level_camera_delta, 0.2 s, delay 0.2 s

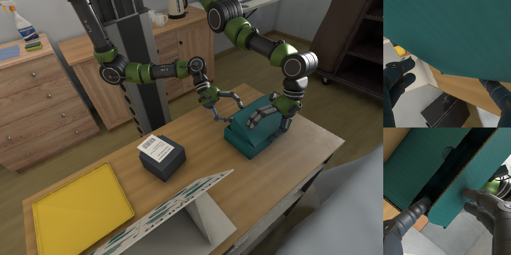R 121 503 550, 76 22 -62, 56 -71 43, 47, tips 0 -33 145, 12 30 147, -12 32 146. L 202 516 457, -65 68 -34, 73 68 -2, 92, tips 0 56 145, 12 -54 147, -12 -54 147. Base. Camera 1430, -6 72 69, 100 8 0

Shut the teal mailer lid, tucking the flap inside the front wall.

R499505507514537496498t500501500i500496500 L499503503501499501501t500500501i500500500m500500500 B500500500
